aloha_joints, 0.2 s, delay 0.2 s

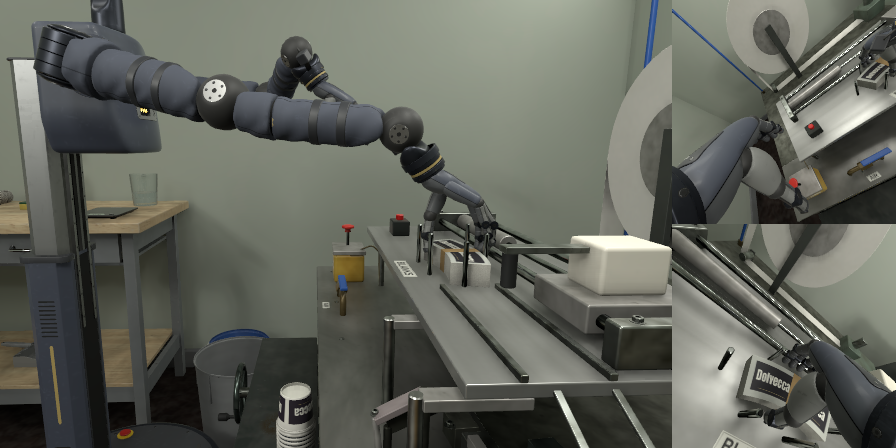R joints 71 18 -16 14 34 -50 -21, 774 -387 414, 0 0 -100, 100 4 0, 76, tips 15 1 124, 21 92 125, 4 92 125, -12 92 121, -27 94 107. L joints 84 6 -74 84 -133 94 -110, 594 -65 596, 0 0 -100, -100 0 0, 96, tips 15 12 123, 21 -106 124, 4 -106 125, -13 -107 122, -28 -104 102. Torso joints 841. Camera 531 -1147 588, 5 98 -18, 100 -5 0
[1.475, 0.098, -1.294, 1.460, -2.325, 1.633, -1.911, 1.00, 0.015, 0.012, 0.123, 0.021, -0.106, 0.124, 0.004, -0.106, 0.125, -0.013, -0.107, 0.122, -0.028, -0.104, 0.102, 1.236, 0.320, -0.283, 0.242, 0.596, -0.866, -0.374, 0.79, 0.015, 0.001, 0.124, 0.021, 0.092, 0.125, 0.004, 0.092, 0.125, -0.012, 0.092, 0.121, -0.027, 0.094, 0.107, 0.841]

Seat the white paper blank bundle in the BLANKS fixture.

[1.477, 0.096, -1.293, 1.457, -2.323, 1.634, -1.913, 1.00, 0.015, 0.012, 0.123, 0.021, -0.106, 0.124, 0.004, -0.106, 0.125, -0.013, -0.107, 0.122, -0.028, -0.104, 0.102, 1.271, 0.303, -0.273, 0.133, 0.609, -0.804, -0.424, 0.79, 0.015, 0.001, 0.124, 0.021, 0.092, 0.125, 0.004, 0.092, 0.125, -0.012, 0.092, 0.121, -0.027, 0.094, 0.107, 0.840]
